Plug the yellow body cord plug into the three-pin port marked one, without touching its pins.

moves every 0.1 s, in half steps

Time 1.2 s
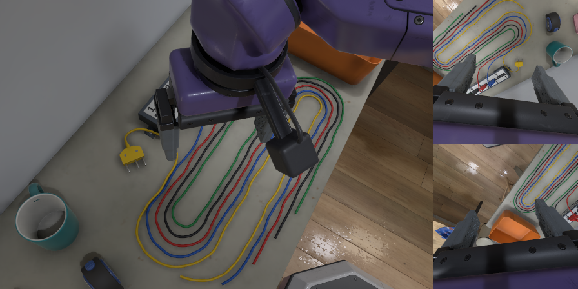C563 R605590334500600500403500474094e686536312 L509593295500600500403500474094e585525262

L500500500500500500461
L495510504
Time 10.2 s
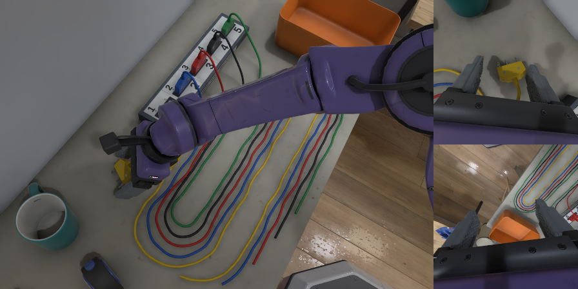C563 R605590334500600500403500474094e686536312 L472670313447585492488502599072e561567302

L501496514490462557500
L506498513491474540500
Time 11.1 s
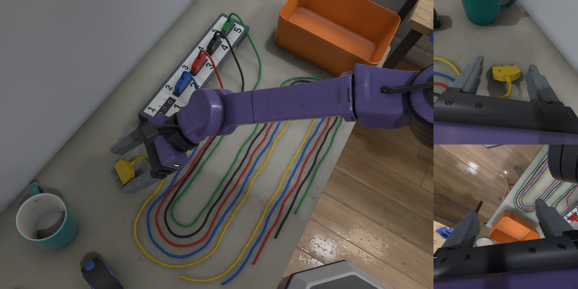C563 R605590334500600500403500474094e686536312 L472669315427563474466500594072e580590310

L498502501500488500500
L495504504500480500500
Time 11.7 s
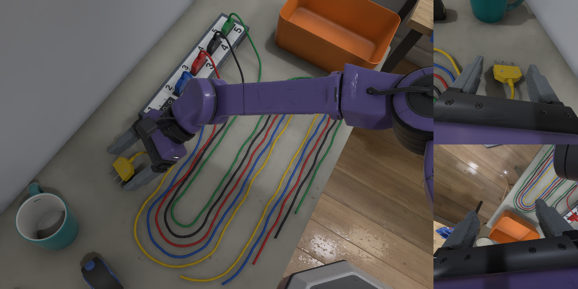C563 R605590334500600500403500474094e686536312 L471670316432563463453500588072e576594310

L497530503500486500500
L498526501
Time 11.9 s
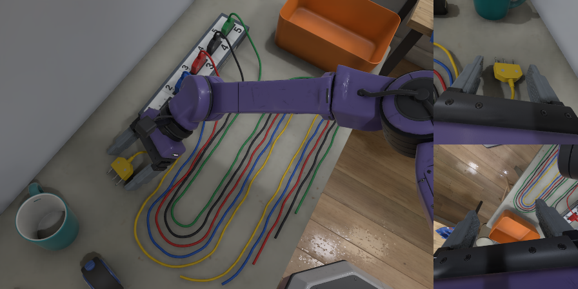C563 R605590334500600500403500474094e686536312 L471672316433563460449500586072e574596309

hold
hold
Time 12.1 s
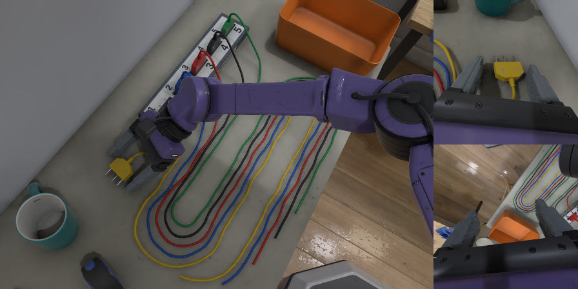C563 R605590334500600500403500474094e686536312 L470674316434563459447501585072e573597309

hold
hold
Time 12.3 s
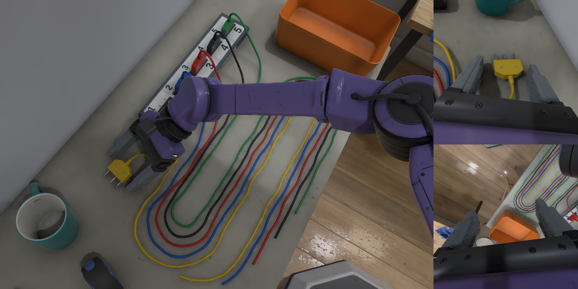C563 R605590334500600500403500474094e686536312 L470674316434563459447500585072e573597309

hold
L500502500500496500500
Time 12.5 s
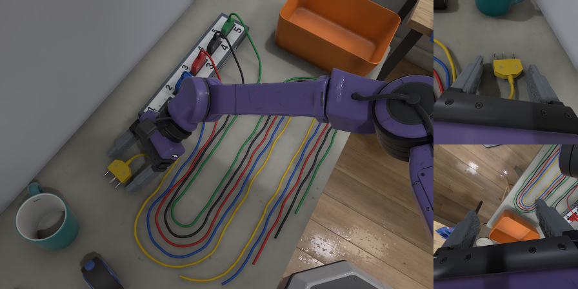C563 R605590334500600500403500474094e686536312 L470674316434563459447500585072e573597309

L497502500500490500500
L497502500500486500500
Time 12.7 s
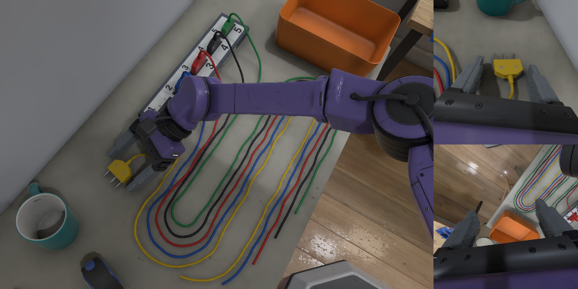C563 R605590334500600500403500474094e686536312 L471674316434563458446500584072e573598309

L494502499500484500500
L493502498500484500500
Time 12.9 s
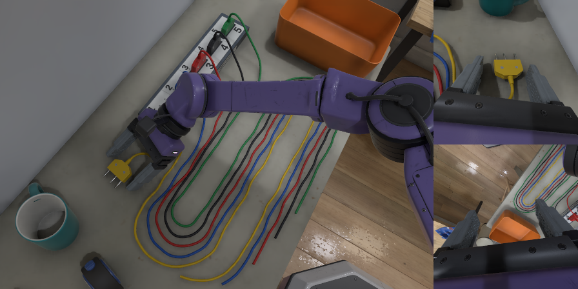C563 R605590334500600500403500474094e686536312 L470674316437563455442500581072e571598309

L493502498500484500500
L493502498500482500500
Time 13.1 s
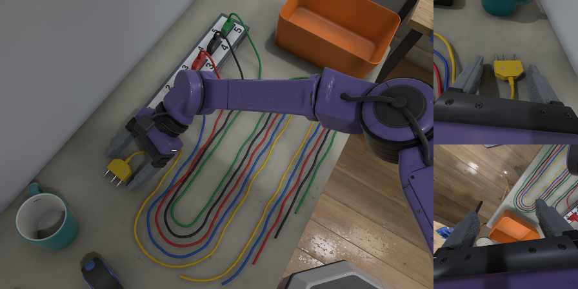C563 R605590334500600500403500474094e686536312 L470674316438563453439500580072e569599309

L495502497500482500500
L493502498500484500500
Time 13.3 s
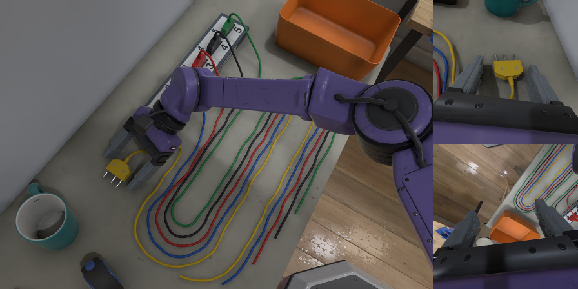C563 R605590334500600500403500474094e686536312 L470674316441563449435500576072e567599308

L495500497500486500500
L496500498500490500500
